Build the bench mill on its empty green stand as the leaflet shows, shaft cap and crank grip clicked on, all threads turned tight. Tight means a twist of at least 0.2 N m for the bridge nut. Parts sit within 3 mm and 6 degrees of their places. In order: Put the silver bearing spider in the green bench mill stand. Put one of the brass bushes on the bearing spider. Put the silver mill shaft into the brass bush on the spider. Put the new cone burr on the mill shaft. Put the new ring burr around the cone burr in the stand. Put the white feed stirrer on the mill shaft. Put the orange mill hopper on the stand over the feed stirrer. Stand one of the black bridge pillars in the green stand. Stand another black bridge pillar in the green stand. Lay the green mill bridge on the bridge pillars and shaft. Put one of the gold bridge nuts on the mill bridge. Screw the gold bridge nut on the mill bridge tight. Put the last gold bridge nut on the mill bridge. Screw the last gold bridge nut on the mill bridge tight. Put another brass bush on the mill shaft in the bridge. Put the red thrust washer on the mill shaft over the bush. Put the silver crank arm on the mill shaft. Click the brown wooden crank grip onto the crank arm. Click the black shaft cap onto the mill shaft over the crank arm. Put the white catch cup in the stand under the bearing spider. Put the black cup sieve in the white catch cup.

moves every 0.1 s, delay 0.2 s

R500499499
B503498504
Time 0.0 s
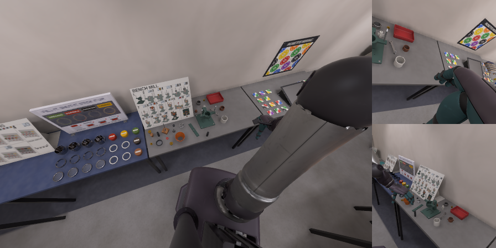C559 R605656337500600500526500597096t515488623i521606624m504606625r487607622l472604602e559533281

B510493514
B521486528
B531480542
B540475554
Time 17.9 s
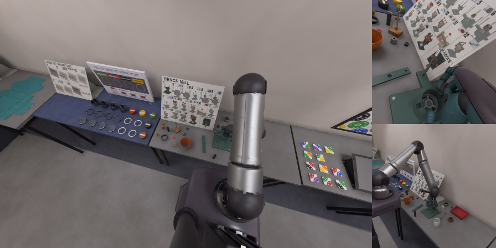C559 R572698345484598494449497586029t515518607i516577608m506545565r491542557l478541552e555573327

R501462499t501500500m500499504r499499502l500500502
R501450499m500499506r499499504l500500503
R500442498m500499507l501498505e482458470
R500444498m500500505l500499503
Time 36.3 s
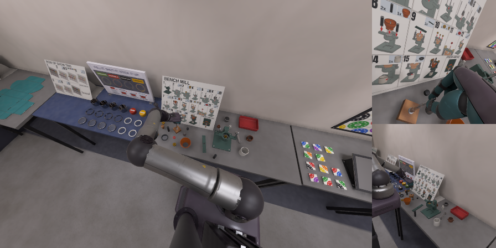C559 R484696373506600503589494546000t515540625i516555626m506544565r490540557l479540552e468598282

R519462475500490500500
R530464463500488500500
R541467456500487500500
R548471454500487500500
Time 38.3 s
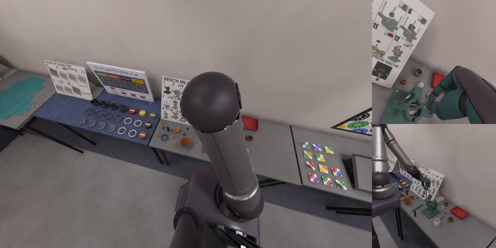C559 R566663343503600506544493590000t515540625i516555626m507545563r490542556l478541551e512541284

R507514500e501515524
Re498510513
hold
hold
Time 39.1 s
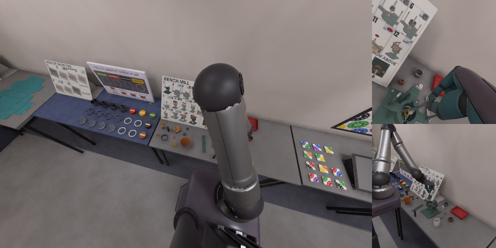C559 R572668345503600507536492593000t515540625i516555626m507545563r490542556l478541551e518546297

R501505498
R501505498
R501505498
R501504499
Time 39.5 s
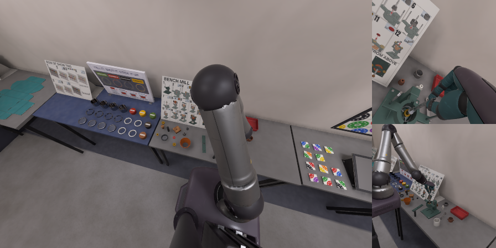C559 R572670345504600508535491593000t515540625i516555626m507545563r490542556l478541551e517548300

hold
hold
hold
hold
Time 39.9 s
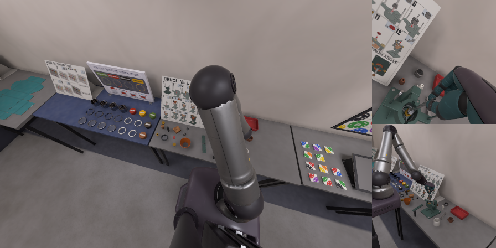C559 R572671345504600508535491593000t515540625i516555626m507545563r490542556l478541551e517549301

hold
hold
R501500498
hold
hold
R501499498
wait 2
R501503498
R501507498
R501509498
R501509499
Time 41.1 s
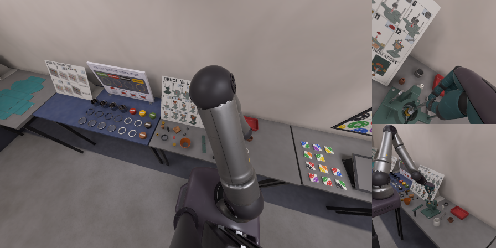C559 R572671345504600508535491593000t515540625i516555626m507545563r490542556l478541551e517550301

hold
hold
hold
hold
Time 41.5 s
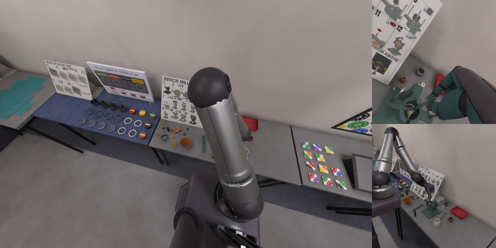C559 R573674345504600508535491593000t515540625i516555626m507545563r490542556l478541551e516553305

Rt501506498i501494498
Rt500499500i500499500
Rt500498500i500502500
Rt500496500i499504500
Rt500492499i499508499m500500502r500499502l500499502
Rm500499506r500499504l501498503
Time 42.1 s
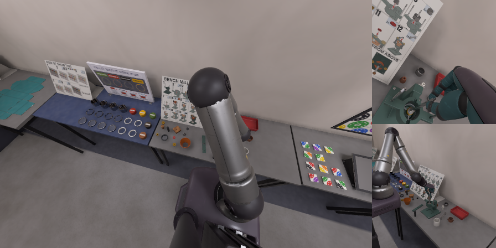C559 R573674345504600508535491593000t515538625i516556626m507545563r490542556l478541551e516553305

Rt500496500i499504500m500499504l500499505
Rm500498505r500499506l500499503
R501497499i500499500m500499504
R501492498m500499504r500499504l501500502
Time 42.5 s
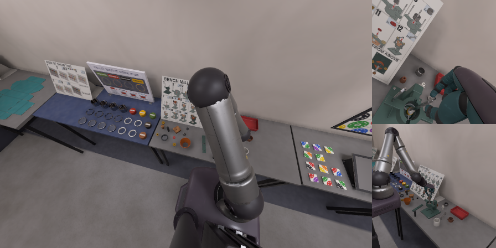C559 R573674345504600508535491593008t515531624i515563625m507544568r490541560l479539555e516553305

R501486498e502487485
R501480498m500500502r500500502
R501477499l500500502
R500477499m499501502
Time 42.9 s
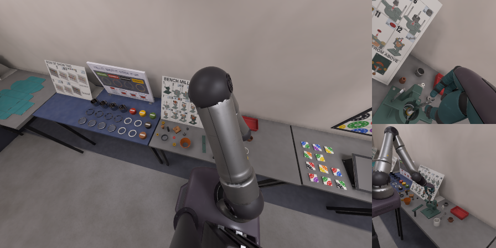C559 R573672345504600508535491593007t515531625i515563626m507543572r490540565l479539557e516551303

R500482499
hold
hold
hold
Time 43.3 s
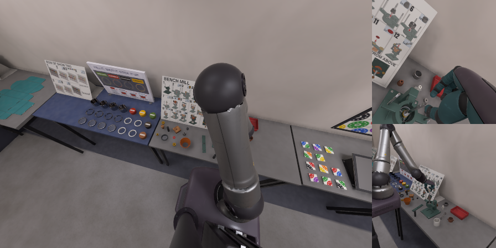C559 R572665345504600508535491593007t515531625i515563626m506543574r490540566l479539559e519544294

R501499499
hold
Rt500495500i500505500
R499498499500497501500t500491500i500508500
R496497500501492502500
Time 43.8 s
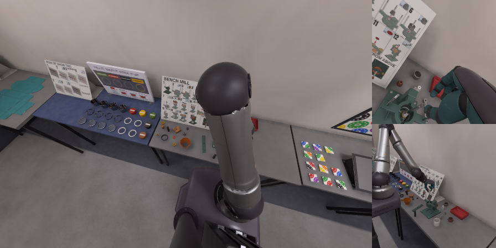C559 R572664345504600508535491593008t515531625i515563626m506543574r490540566l479539559e520542293

R489498501501487503500
R483501503501482505500
R476504505501479506500e512501510
R471508507501477506500
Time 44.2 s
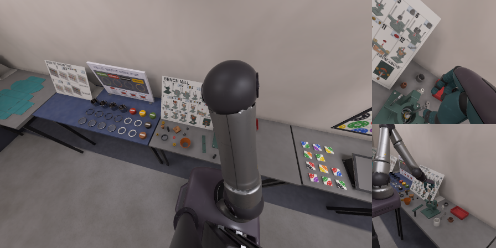C559 R569664346500600509524491597020t515522625i515571626m506544574r490540566l479539559e524541293

R467511508500476506500
R466513509500476506500
R465515509499476506500
R465517510499476506500
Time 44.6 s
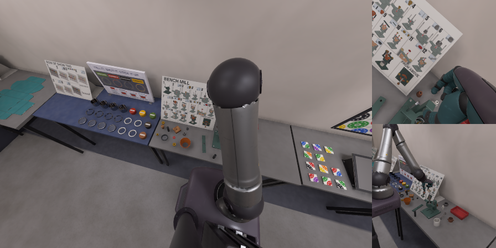C559 R560667348492599508501492600020t515522625i515571626m506544574r490540566l479539559e526543296

R464518510499476507500
R465520511499476507500e498523527
R465521511498476506500
R465522511498476506500
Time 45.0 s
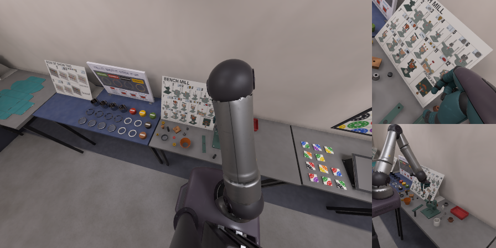C559 R548672352484599504475492596020t515522625i515571626m506544574r490540566l479539559e527548304

R465523511497476506500
R465523512497476506500
R465524512497476505500
R466525512497476505500
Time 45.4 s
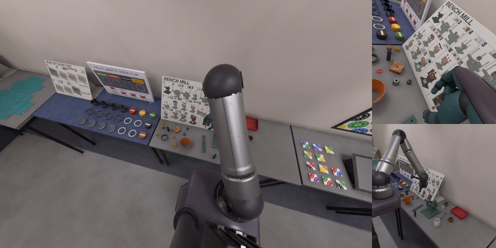C559 R536680355478597495450493586020t515522625i515571626m506544574r490540566l479539559e526556312

R466526512497476504500e492535522
R467527513496477504500e491537522
R467528512496476504500e490539520
R468529512495476504500
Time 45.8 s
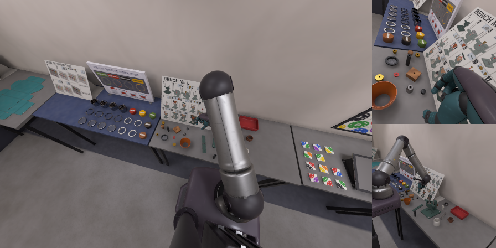C559 R524688359476596485428493569020t515522625i515571626m506544574r490540566l479539559e525566320

R468529512495476503500
R469530512495477503500
R470531512495477502500
R471532511495477502500
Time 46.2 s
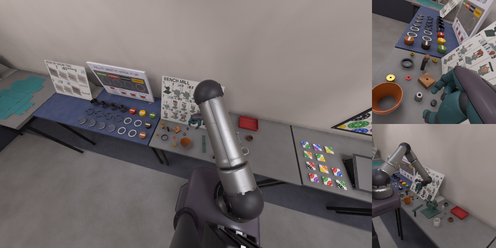C559 R512699364478593472411493545020t515522625i515571626m506544574r490540566l479539559e521582327

R472532510495477502500
R475531508495478502500
R481527505496482501500
R487521502497486501500
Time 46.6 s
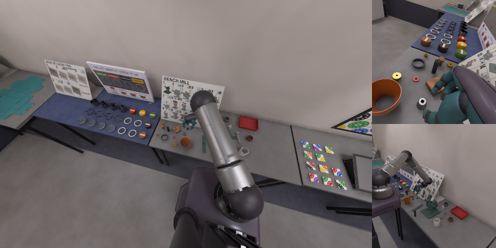C559 R504708367484591462403493523020t515522625i515571626m506544574r490540566l479539559e519595331

R493513500499492500500
hold
hold
hold
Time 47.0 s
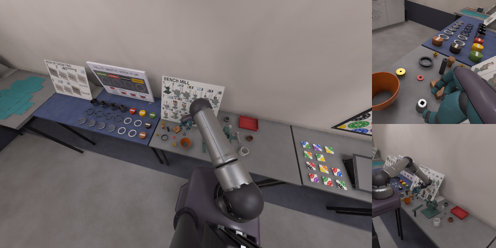C559 R500715368490590457401493509020t515522625i515571626m506544574r490540566l479539559e519608332

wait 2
R500507495500501500500
R499514490500502501500
R498521486
R498522487
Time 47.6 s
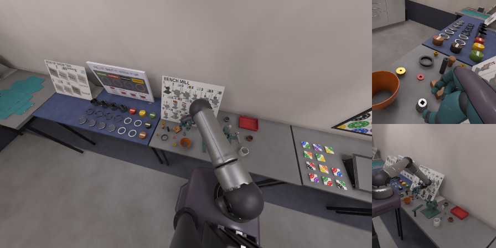C559 R500716367490590457401493509020t515522625i515571626m506544574r490540566l479539559e518609332

R499516490500501500500
hold
hold
Rt500506500i499494500
